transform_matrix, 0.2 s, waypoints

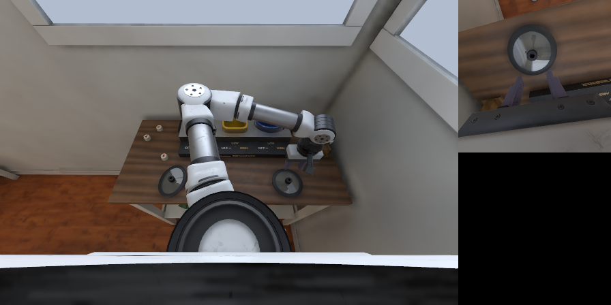R 533 -259 902, 1 1 -100, -1 100 1, 47. Base. Head 0 57. Camera 240 0 1457, 54 0 -84, 0 -100 0
matrix: -1.000 -0.013 0.006 0.533 -0.013 1.000 0.006 -0.259 -0.006 0.006 -1.000 0.902; gripper: 0.047
base: 0.000 0.000 0.000
head: 0.001 0.996

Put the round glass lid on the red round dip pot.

matrix: -1.000 -0.013 -0.002 0.509 -0.013 1.000 -0.002 -0.257 0.002 -0.002 -1.000 0.884; gripper: 0.050
